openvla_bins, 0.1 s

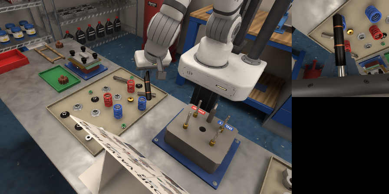R 3 -85 642, -19 38 90, -95 15 -26, 21. Base. Camera 570, 6 -73 -68

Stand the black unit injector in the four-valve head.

145 133 115 140 117 124 0 128 128 128
